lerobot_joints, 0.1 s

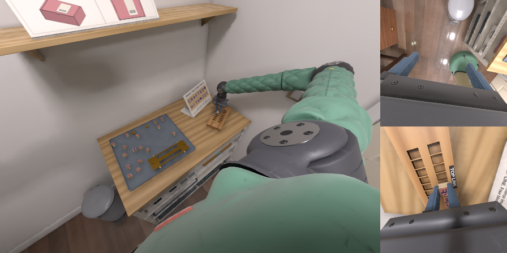R joints 45 84 -74 96 81 -62 -99, 584 -709 66, 0 0 -100, 92 38 0, 18. L joints -9 83 3 128 80 -89 37, 522 505 285, 0 0 -100, 0 -100 0, 110. Torso joints 826. Base. Head -38 49. Camera 119 -49 782, 51 -40 -76, -62 -78 0
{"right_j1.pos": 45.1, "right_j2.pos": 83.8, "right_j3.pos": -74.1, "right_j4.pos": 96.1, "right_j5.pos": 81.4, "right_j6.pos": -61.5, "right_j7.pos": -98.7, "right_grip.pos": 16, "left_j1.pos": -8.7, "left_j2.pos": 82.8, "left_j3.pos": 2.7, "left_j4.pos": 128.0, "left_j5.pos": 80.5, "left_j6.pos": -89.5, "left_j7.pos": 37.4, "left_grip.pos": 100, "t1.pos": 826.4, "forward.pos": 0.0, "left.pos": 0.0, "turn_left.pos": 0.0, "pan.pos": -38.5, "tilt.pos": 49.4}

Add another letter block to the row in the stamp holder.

{"right_j1.pos": 46.0, "right_j2.pos": 83.3, "right_j3.pos": -75.8, "right_j4.pos": 95.5, "right_j5.pos": 81.3, "right_j6.pos": -60.7, "right_j7.pos": -98.6, "right_grip.pos": 8, "left_j1.pos": -8.7, "left_j2.pos": 82.8, "left_j3.pos": 2.6, "left_j4.pos": 128.0, "left_j5.pos": 80.5, "left_j6.pos": -89.5, "left_j7.pos": 37.4, "left_grip.pos": 100, "t1.pos": 826.7, "forward.pos": 0.0, "left.pos": 0.1, "turn_left.pos": 0.0, "pan.pos": -38.4, "tilt.pos": 49.4}
